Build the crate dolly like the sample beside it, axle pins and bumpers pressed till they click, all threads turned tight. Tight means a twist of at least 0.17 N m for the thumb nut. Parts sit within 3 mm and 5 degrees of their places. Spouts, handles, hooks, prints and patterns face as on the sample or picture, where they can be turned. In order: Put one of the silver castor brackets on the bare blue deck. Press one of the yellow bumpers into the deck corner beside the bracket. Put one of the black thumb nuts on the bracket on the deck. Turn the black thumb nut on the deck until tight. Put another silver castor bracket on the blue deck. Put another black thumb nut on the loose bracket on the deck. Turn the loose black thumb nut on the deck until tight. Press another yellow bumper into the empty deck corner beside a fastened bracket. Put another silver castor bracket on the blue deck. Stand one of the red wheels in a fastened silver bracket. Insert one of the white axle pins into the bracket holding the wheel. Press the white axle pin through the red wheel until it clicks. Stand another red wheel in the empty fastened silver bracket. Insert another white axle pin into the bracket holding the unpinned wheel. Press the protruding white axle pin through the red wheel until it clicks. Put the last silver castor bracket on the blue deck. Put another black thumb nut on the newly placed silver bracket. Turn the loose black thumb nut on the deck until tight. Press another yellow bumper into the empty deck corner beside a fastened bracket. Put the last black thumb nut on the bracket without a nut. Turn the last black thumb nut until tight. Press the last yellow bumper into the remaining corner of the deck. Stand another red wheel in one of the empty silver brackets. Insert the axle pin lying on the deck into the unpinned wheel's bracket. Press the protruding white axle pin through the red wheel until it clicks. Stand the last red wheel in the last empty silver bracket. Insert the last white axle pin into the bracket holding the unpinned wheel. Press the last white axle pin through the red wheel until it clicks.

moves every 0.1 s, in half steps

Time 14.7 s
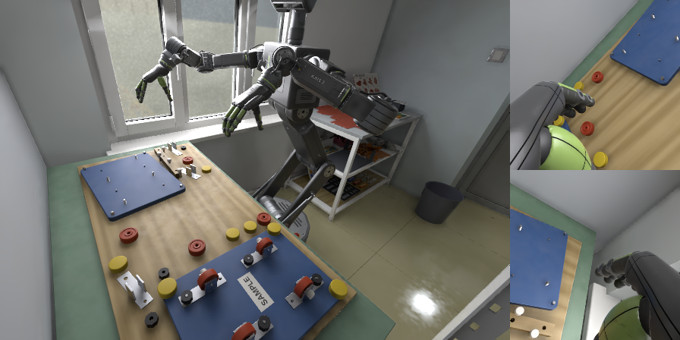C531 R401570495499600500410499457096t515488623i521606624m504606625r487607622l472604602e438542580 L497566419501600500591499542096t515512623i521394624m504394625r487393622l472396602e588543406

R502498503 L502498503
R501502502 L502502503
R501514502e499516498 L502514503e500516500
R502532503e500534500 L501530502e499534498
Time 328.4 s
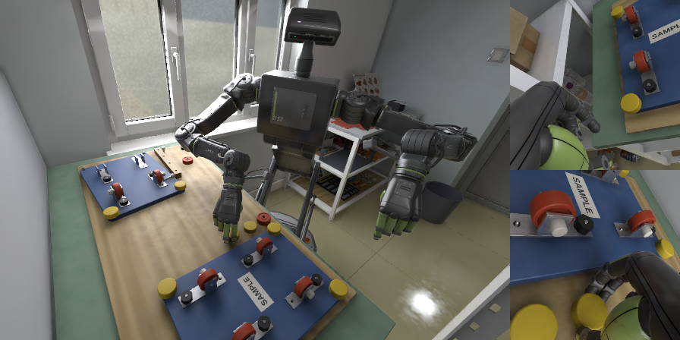C531 R495634376500600499488499401033t515522624i524571625m505571625r490540562l479539556e445594457 L583597350501600501553499585014t515474624i515433625m506457574r491460566l479461559e659562412

Rt504539484i497478493r500500497l500500498
Rt504540484r500500497l500500498
Rm500479491l500501498
R499496503t504542482i497477492r500501497l500501498
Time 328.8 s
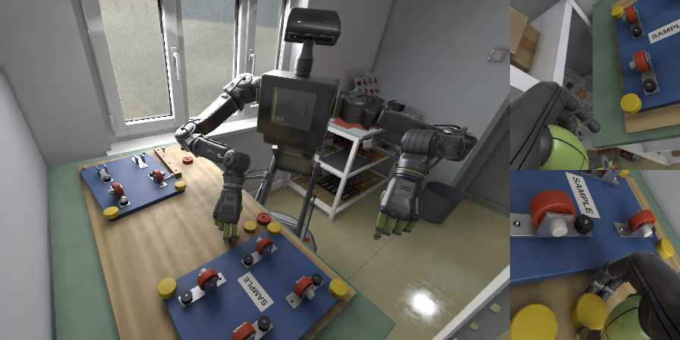C531 R495634376500600499488499401033t515522624i524571625m506570625r491540559l479540553e445594457 L583597350501600501553499585014t515474624i515433625m506457574r491460566l479461559e659562412

R499486503l500501498
R499474503
R493462504500502500500i498477493m499478491r499501499l500501499e491480494
R485452507500504500500e485474495
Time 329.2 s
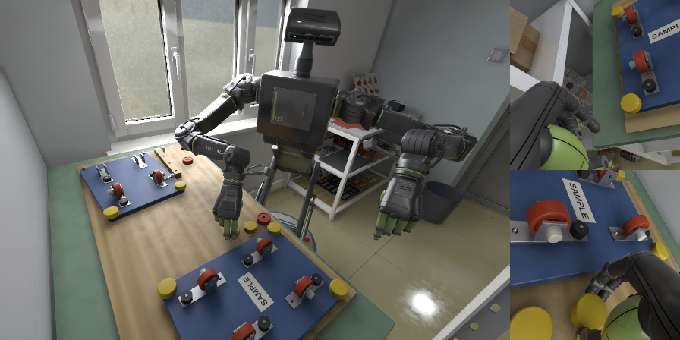C531 R494629376500600499487499401033t515522624i524570625m506570625r490541557l478541551e444592456 L583597350501600501553499585014t515474624i515433625m506457574r491460566l479461559e659562412

R473442514500508500500
R461440521500512500500i496478493r500502499
R442446528500518500500
R429458537500522500500
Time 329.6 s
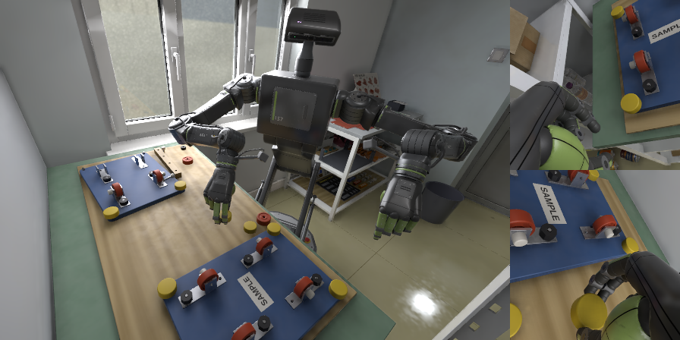C531 R488618379500600499481499402033t514522624i525570625m506570625r490543556l478542551e438586459 L583597350501600501553499585014t515474624i515433625m506457574r491460566l479461559e659562412

R417472541500526500500
R409484544500528500500
R406494546501528502500t507542482e459482560
R404498547503528501500
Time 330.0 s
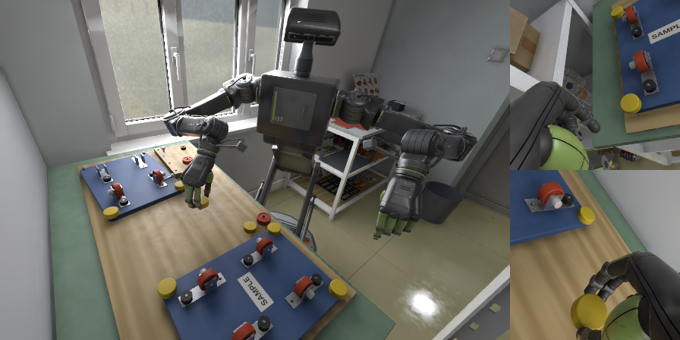C531 R469613387500600498461498408033t514522624i525570625m506570625r490543556l478542551e429583470 L583597350501600501553499585014t515474624i515433625m506457574r491460566l479461559e659562412

R404498547502530499500
R404500547500530500500
R404500547500530500500
R404498547500530500500
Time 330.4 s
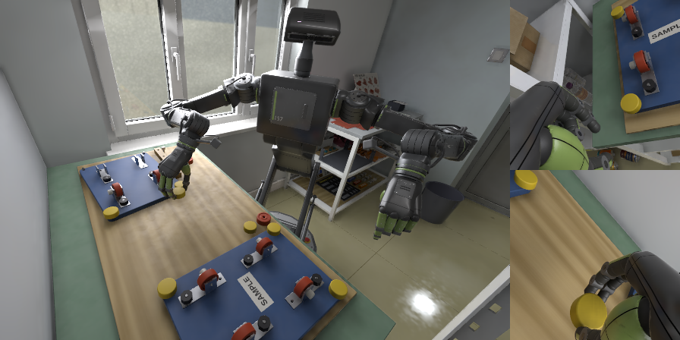C531 R446614399500600499440499420033t515522624i525570625m506570625r490543556l478542551e423580485 L583597350501600501553499585014t515474624i515433625m506457574r491460566l479461559e659562412

R404498547500530500500
R404498547500530500500e483472557
R404498547501530502500e486470553
R404498547501530502500
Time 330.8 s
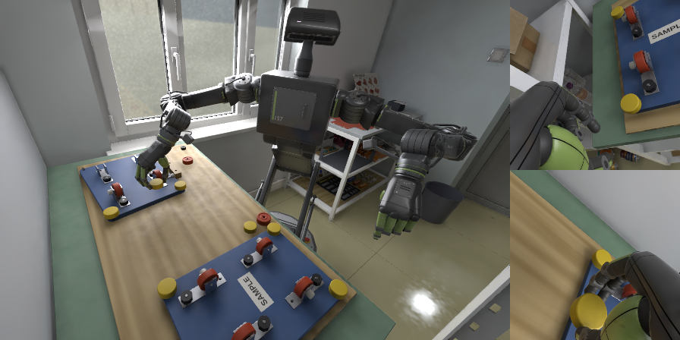C531 R425614408500600499423499436033t515522624i525570625m506570625r490543556l478542551e419574498 L583597350501600501553499585014t515474624i515433625m506457574r491460566l479461559e659562412

R406500546500530500500
R406498546500530500500
R404496547501530502500i496477492
R404498547501530502500
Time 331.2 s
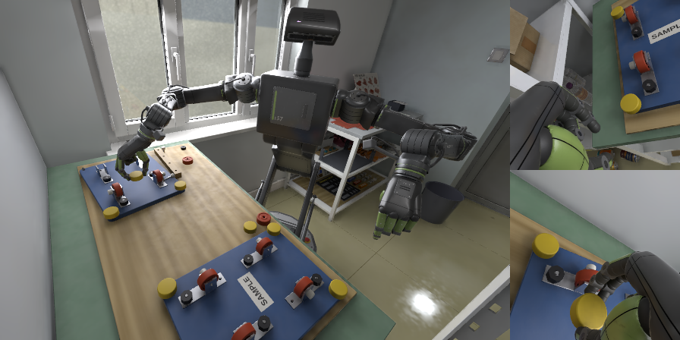C531 R404614418500600500411500455033t515522624i524570625m506570625r490543556l478542551e418570507 L583597350501600501553499585014t515474624i515433625m506457574r491460566l479461559e659562412

R407498547498530501500
R406498546498530501500
R404498547500530500500
R406498546500530500500
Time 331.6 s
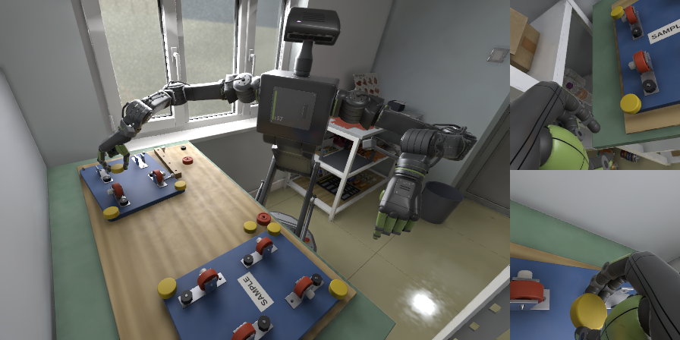C531 R386614427500600499404500474033t516522624i524570625m506570625r490543556l478542551e418567511 L583597350501600501553499585014t515474624i515433625m506457574r491460566l479461559e659562412

R406496546501530502500
R406496546501530502500
R409498546501530502500e498494489
R409502546499530503500e497498480
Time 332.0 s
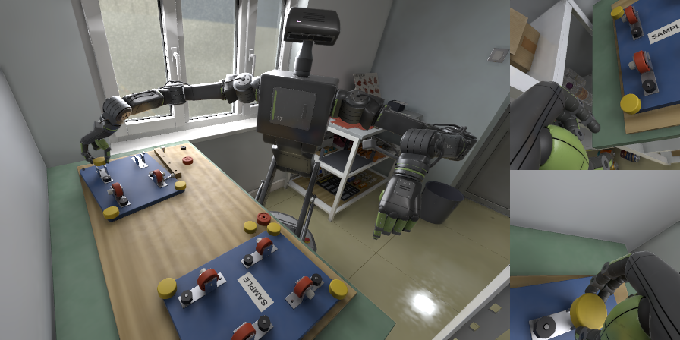C531 R362614438500600500400500499033t516522624i524570625m506570625r490543556l478542551e417567510 L583597350501600501553499585014t515474624i515433625m506457574r491460566l479461559e659562412

R411506543498528501500
R417516541500526500500
R428522535501522502500
R442526528501520502500
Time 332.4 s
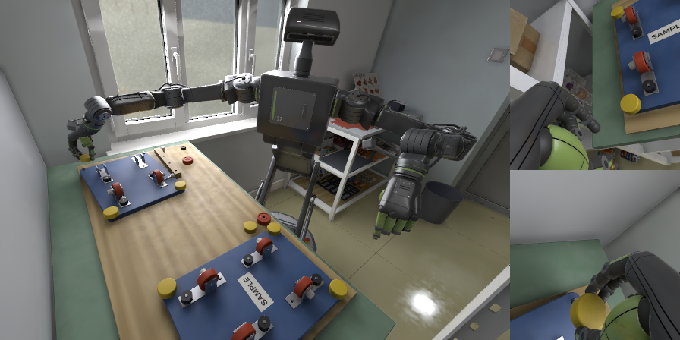C531 R344618446501600499402501519033t516522624i524570625m506570625r490543556l478542551e418569502 L583597350501600501553499585014t515474624i515433625m506457574r491460566l479461559e659562412

R459524521499514503500
R473520514499508503500t504542482m500479492
R488512507501504502500
hold
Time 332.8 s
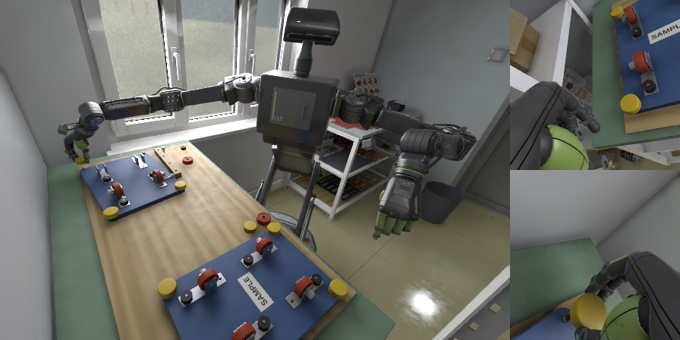C531 R337623450500600499403500526033t516522624i524570625m507570625r490543556l478542551e418571495 L583597350501600501553499585014t515474624i515433625m506457574r491460566l479461559e659562412

hold
hold
hold
hold
R502496499
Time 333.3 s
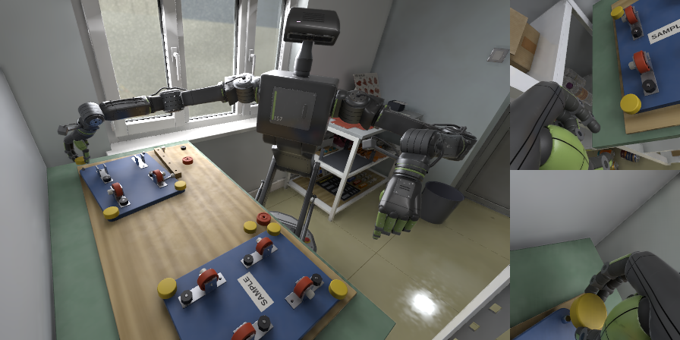C531 R337623449500600500403500526033t515522624i524570625m507570625r490543556l478542551e418571495 L583597350501600501553499585014t515474624i515433625m506457574r491460566l479461559e659562412

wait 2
R503496501
hold
R503498501
R507502496498500501500
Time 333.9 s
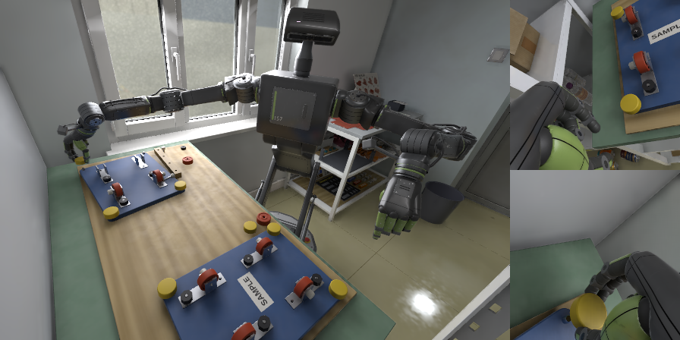C531 R337622449500600500403500526033t515522624i524570625m507570625r490543556l478542551e418571495 L583597350501600501553499585014t515474624i515433625m506457574r491460566l479461559e659562412

R510506489497500502500
R509510488
R507512489498502501500
R505512492
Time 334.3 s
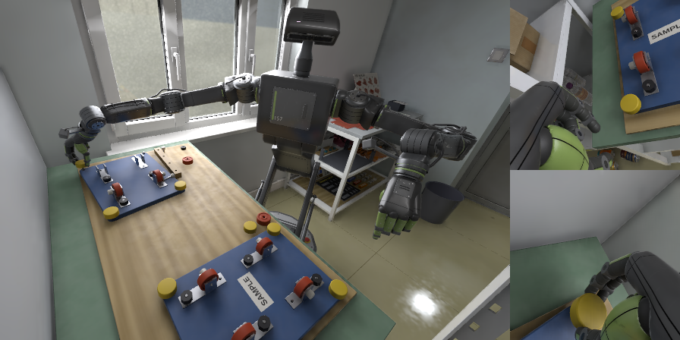C531 R338625446499600498404499527033t515522624i524570625m507570625r490543556l478542551e419572495 L583597350501600501553499585014t515474624i515433625m506457574r491460566l479461559e659562412

R503508498499500503500
R503508501
R501510502
R501510502
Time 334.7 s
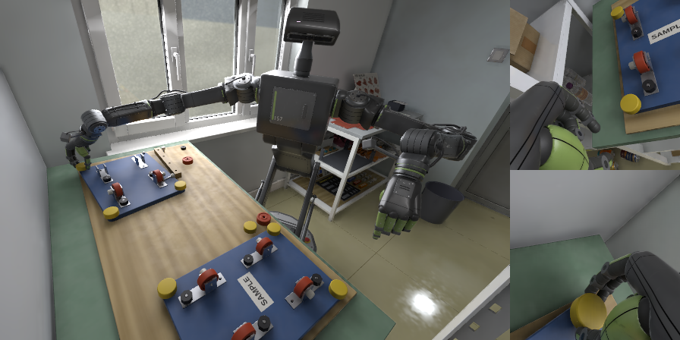C531 R338628446498600498404498527033t515522624i524570625m507570625r490543556l478542551e419574494 L583597350501600501553499585014t515474624i515433625m506457574r491460566l479461559e659562412

R503508501
hold
hold
hold
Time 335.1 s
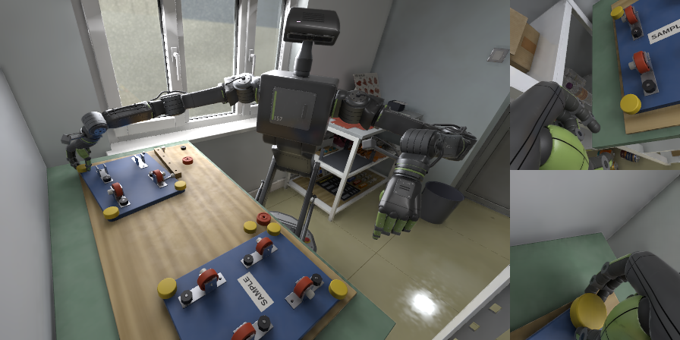C531 R338629446498600498404498527033t515522624i524570625m507570625r490543556l478542551e419574494 L583597350501600501553499585014t515474624i515433625m506457574r491460566l479461559e659562412

R503504501
R503512501
R503522501
R503532501
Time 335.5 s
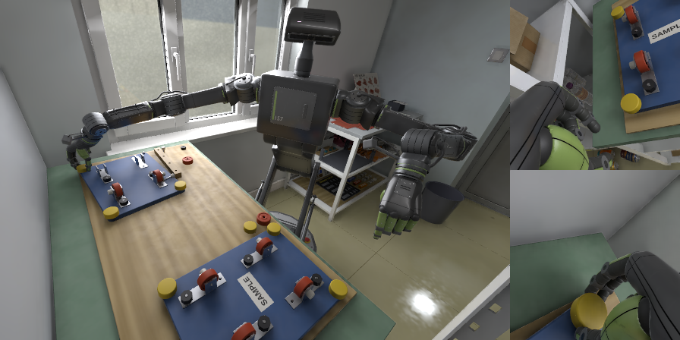C531 R338630446497600497404498527033t515522624i524570625m507570625r490543556l478542551e419575494 L584597350501600501553499585014t515474624i515433625m506457574r491460566l479461559e659562412

R503538501t505543481i497478493m498479491
R503544501
R500546500
R501544502
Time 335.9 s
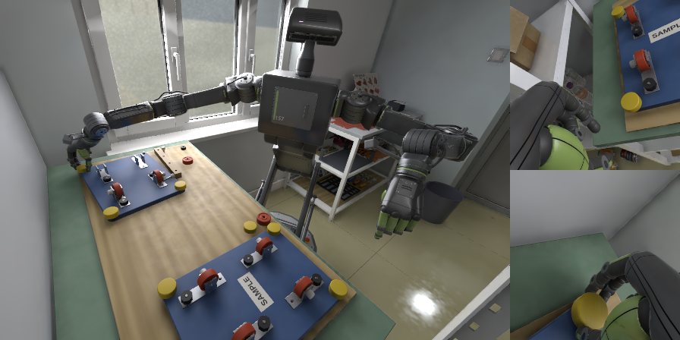C531 R339630446497600496404498527033t515523623i524571625m505570625r490543556l478542551e420575493 L584597351500600500553499585014t515474624i515433625m506457574r491460566l479461559e658562412

R501538502
R501530502
R501516502
R503504501
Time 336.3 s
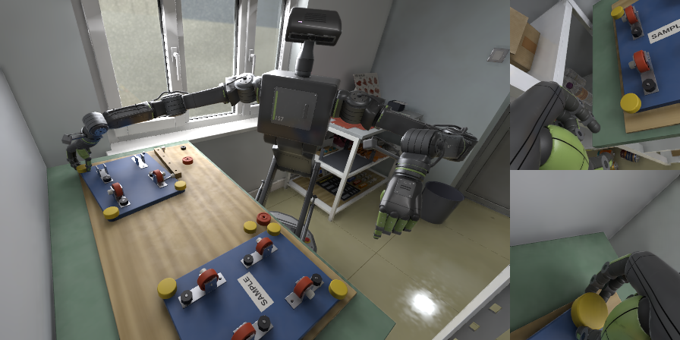C531 R338630446498600496404499526033t515523624i524571625m505570625r490543556l478542551e419575493 L583597351501600500553499585014t515474624i515433625m506457574r491460566l479461559e658562412

R503496501
R502490503
R502488503
hold
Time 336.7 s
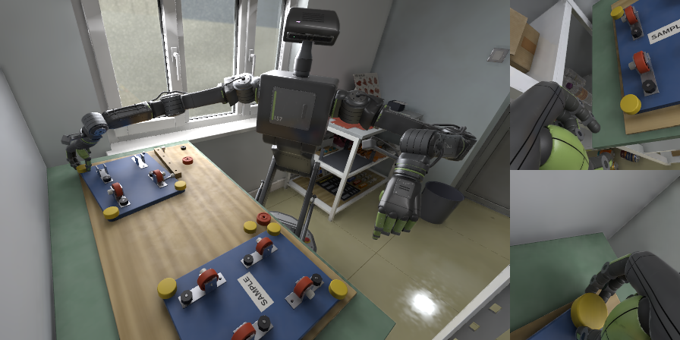C531 R338630446498600498404498526033t515523624i524571625m505570625r490543556l478542551e419574494 L583597350501600501553499585014t515474624i515433625m506457574r491460566l479461559e659562412

hold
Rt502523494i499488498m501489497 L502498499
R503492501t500501500i500499500m500499500 L501500497
R503496501t500498500i500502500m500502500 L500500496
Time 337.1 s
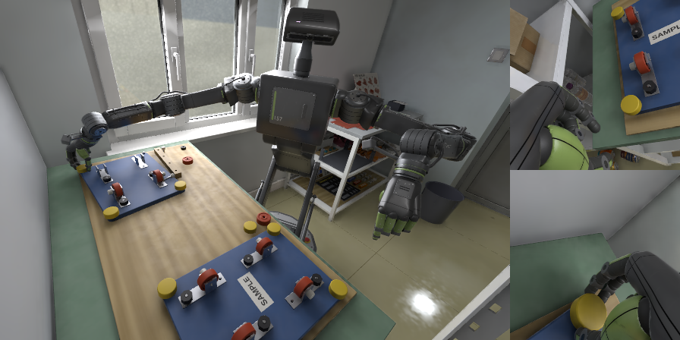C531 R338630446497600498404498527036t515520624i524572626m505571625r490543556l478542551e419574494 L583597350501600501553499585014t515474624i515433625m506457574r491460566l479461559e658562412

Rt500497500i500504500m499504500 L498500497
R503498501t500490500i500510500m500510500r500499502l500499501
R503496501t500490500i499511500m501510500r500496503l500499504
R503488501t500495500i499505500m501505500r500499505l500499503
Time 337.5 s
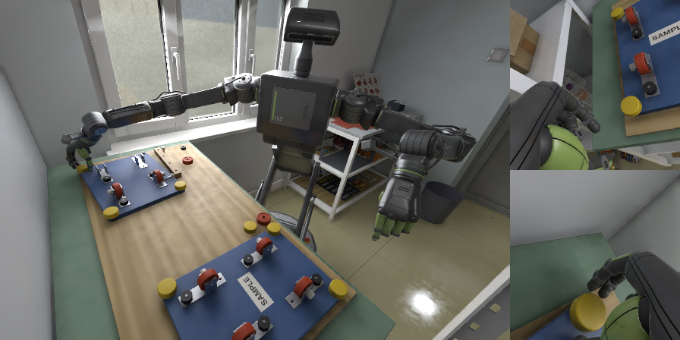C531 R338629446498600498404498527056t515511624i524582626m505581625r490541558l478540553e419574494 L582597349501600501553499585014t515474624i515433625m506457574r491460566l479461559e658563411

R503476501m501500500r500499503l501499505
R511462498500498500500t500502500i500498500r500501505l500500503
R520452497500492500500t500507500i500495500m501495500r500499506l501499505 L503498501
R531448493500484500500t500506500m501495500
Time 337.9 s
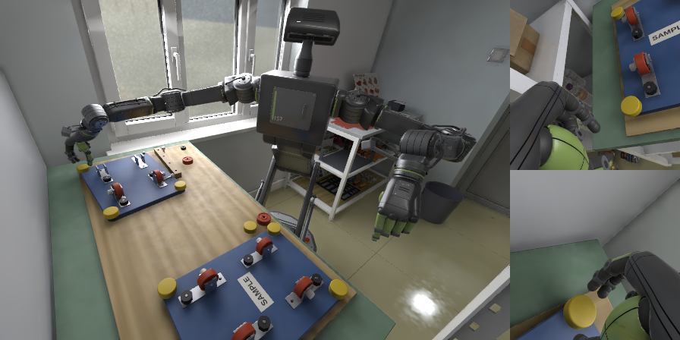C531 R341621445497600498403498523048t515515624i523579626m506578625r490540565l479539559e418572498 L582597349501600501553499585014t515474624i515433625m506457574r491460566l479461559e658563411

R542450488500478500500i500495500m500495500e492474545
R553458484500472500500t500504500i500495500m500496500
R561470481502468499500t501509499i500495499m500495499r500500499l500500499
R568482477502466499500t500502500i500498500m500499500r499500500l500500499
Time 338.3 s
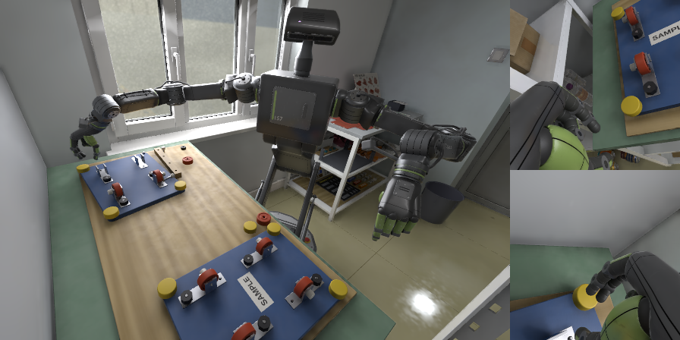C531 R351614442497600498400498504038t515521624i523573625m506573625r490540566l479539560e417567508 L582597349501600501553499585014t515474624i515433625m506457574r491460566l479461559e658563411

R570490476499464498500t501508499i500495499m500495499r500500499
R569496479499464498500t500497500i500501500m500501500r500500501
R569498479500464500500
R570498476500464500500t499496501l500500501
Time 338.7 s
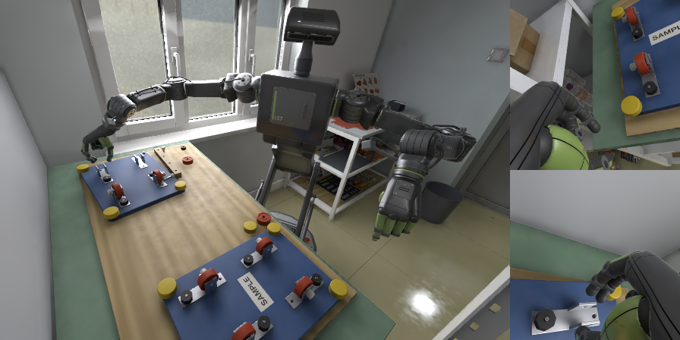C531 R368613436498600498403497474037t515521624i523573625m506573625r490540566l479539559e418563516 L582597349501600501553499585014t515474624i515433625m506457574r491460566l479461559e658563411

R568496477500464500500
R568494477500464500500
R568492477502464499500
R568490477502464499500
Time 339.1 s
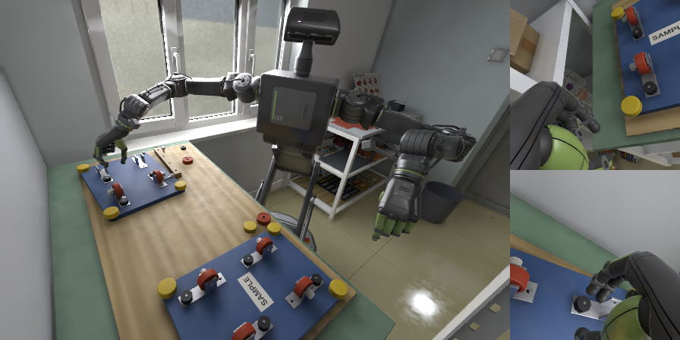C531 R383612431498600498414498449038t515521625i523573625m506573625r490540567l478539560e418560520 L582597349501600501553499585014t515474624i515433625m506457574r491460566l479461559e658563411

R568488477499464498500
R568486477499462498500
R569486479500464500500
R569486479500464500500
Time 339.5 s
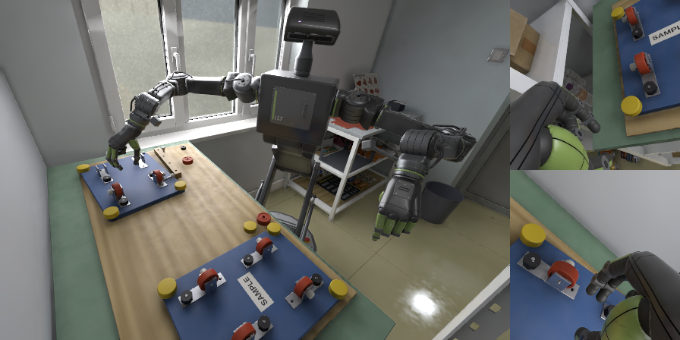C531 R398610426499600498431498427038t515521625i523573625m506573625r490540567l478539560e419559522 L582597349501600501553499585014t515474624i515433625m506457574r491460566l479461559e658563411

R568486477500464500500
R568486477500464500500
R566486478500464500500
R558486481500468500500
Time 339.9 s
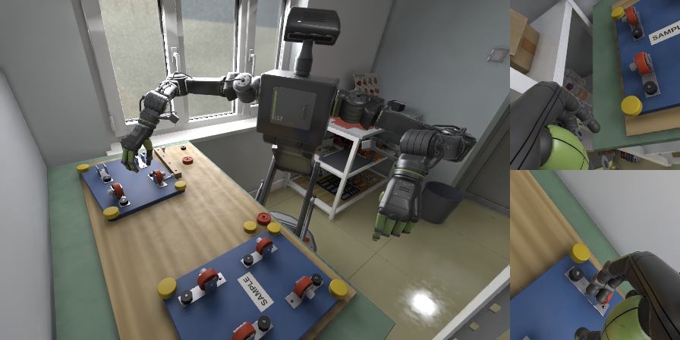C531 R412607421499600498453498412038t515521625i523573625m506573625r490540567l478539560e418560521 L582597349501600501553499585014t515474624i515433625m506457574r491460566l479461559e658563411

R551488483500474500500
R539492488502480499500
R528494492502486499500
R514496496499492498500
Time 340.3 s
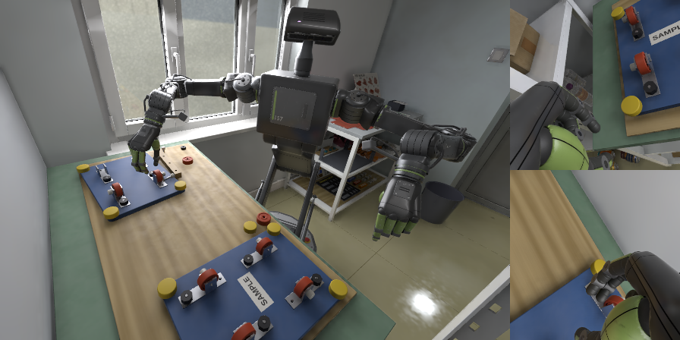C531 R420606419499600499465499406038t515521625i523573625m506573625r490540567l478539560e418562518 L582597349501600501553499585014t515474624i515433625m506457574r491460566l479461559e658563411

hold
R501498502
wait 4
R499500503
hold
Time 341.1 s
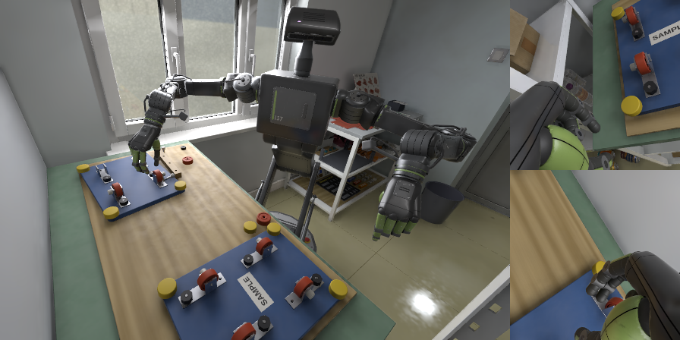C531 R420606419500600498466498406038t515521625i523573625m506573625r490540567l478539560e418562519 L582597349501600501553499585014t515474624i515433625m506457574r491460566l479461559e658563411

hold
hold
B500500498
B500501490
B500503478
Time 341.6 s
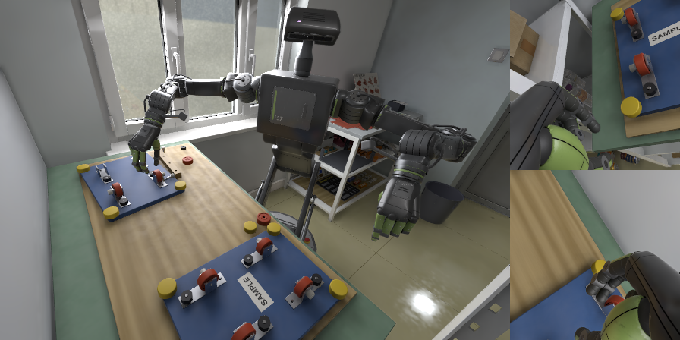C531 R419606420500600498465498406038t515521625i523573625m506573625r490540567l478539560e419562520 L581597349501600501554499584014t515474624i515433625m506457574r491460566l479461559e657563410

B500504466
B501505456
B501507447
B501508439
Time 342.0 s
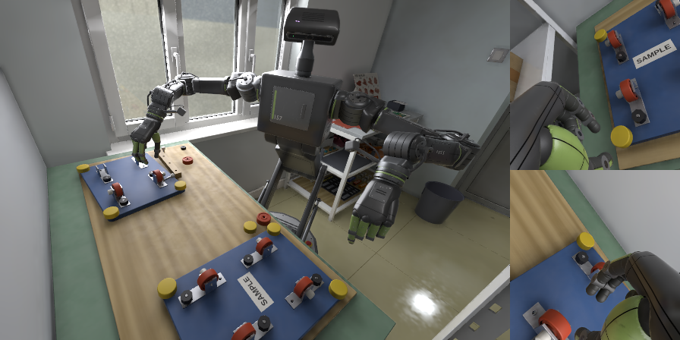C531 R414606433499600498455498410038t515521625i523573625m506573625r490540567l478539560e425561535 L567597346501600500562499578014t515474624i515433625m506457574r491460566l479461559e648563396

B500508432
B501508427
B501509424
B501509422
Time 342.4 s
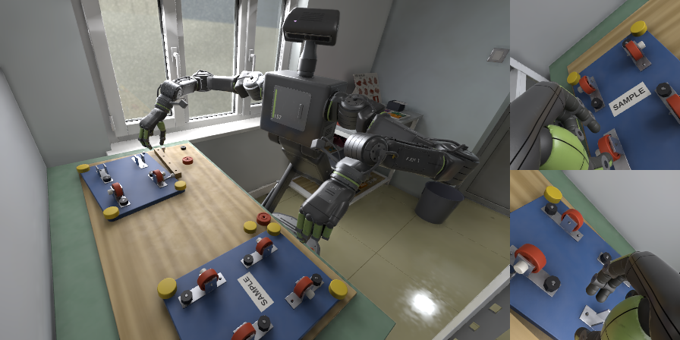C531 R408606461499600498438498422038t515521625i523573625m506573625r490540567l478539560e441561560 L540597343501600500577499564014t515474624i515433625m506457574r491460566l479461559e628563375

B501509422
B501509424
B501509427
L501498502501500502500 B501509433
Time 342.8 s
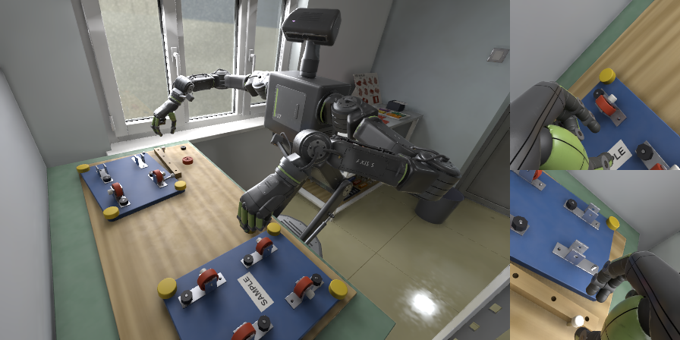C531 R409606497499600499420498441038t515521625i523573625m506573625r490540567l478539560e463561581 L505597349501600500591499541014t515474624i515433625m506457574r491460566l479461559e602563358

B501508440
L502498499 B500506448
B500505457
B500504468
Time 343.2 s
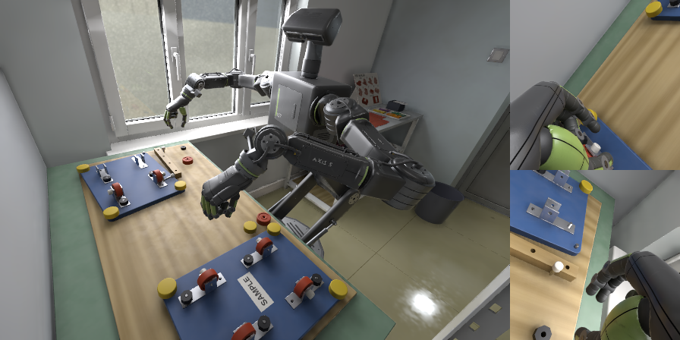C531 R414606518498600499411498454038t515521625i523573625m506573625r490540567l478539560e481561592 L485597356501600501597499526014t515474624i515433625m506457574r491460566l479461559e583563350

B501502479
B500501490
hold
hold
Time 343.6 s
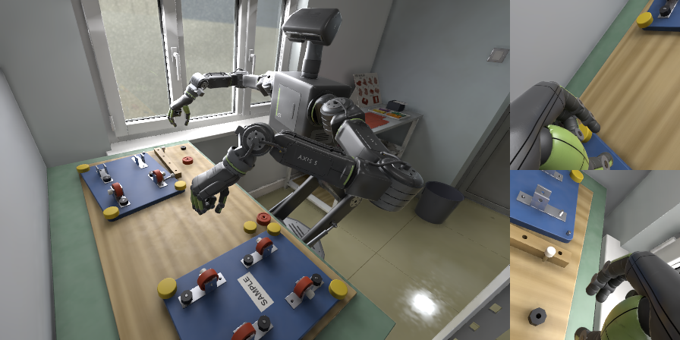C531 R416606523498600499409498458038t515521625i523573625m506573625r490540567l478539560e486561595 L480597359501600501597499522014t515474624i515433625m506457574r491460566l479461559e578563349

hold
hold
hold
R502510496500498500500
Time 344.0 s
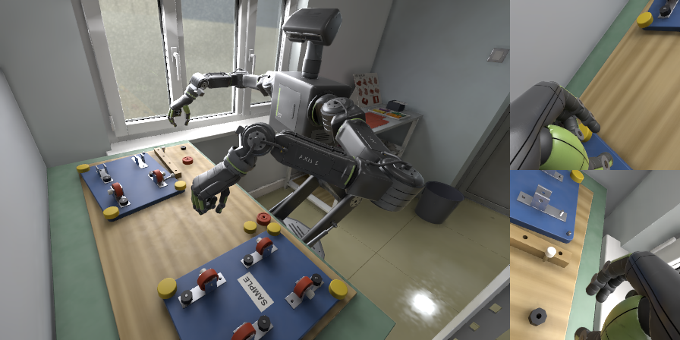C531 R416606523498600499409498458038t515521625i523573625m506573625r490540567l478539560e486561595 L481597359501600501597499522014t515474624i515433625m506457574r491460566l479461559e578563349

R505522490500496500500
R508536483500494500500
R509544480500492500500
R509548480502492499500
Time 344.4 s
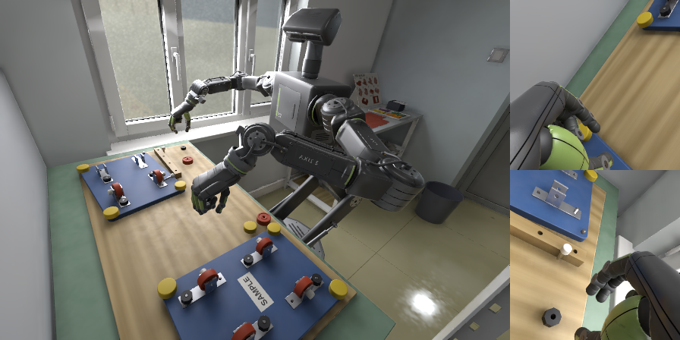C531 R418615519499600499412499453038t515521625i523573625m506573625r490540567l478539560e485564594 L481597359501600501597499522014t515474624i515433625m506457574r491460566l479461559e578563349

R509548480502494499500
R508538483500494500500
R506526487
R504514495500498500500
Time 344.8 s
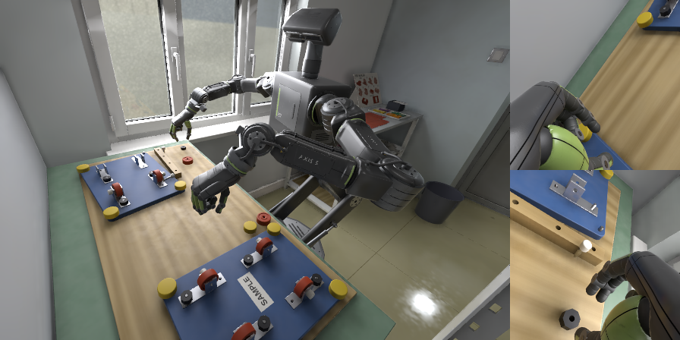C531 R419623516499600499413499450038t515521625i523573625m506573625r490540567l478539560e483568592 L481597359501600501597499522014t515474624i515433625m506457574r491460566l479461559e578563349

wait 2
R502496499
R502498499
R502506499
R502516499
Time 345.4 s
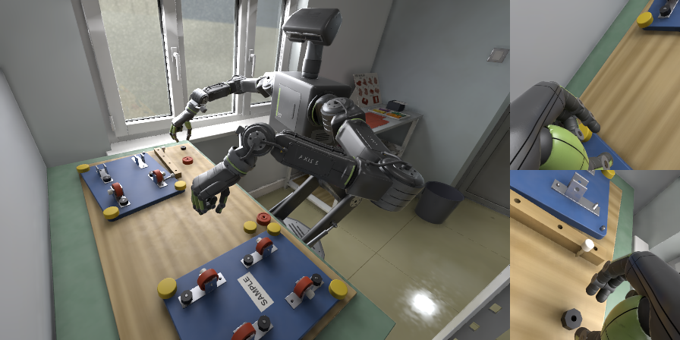C531 R419623516499600500413499450038t515521625i523573625m506573625r490540567l478539560e483569592 L481597359501600501597499522014t515474624i515433625m506457574r491460566l479461559e578563349

R502524499500498500500
R500530500
R500532500
R501528502
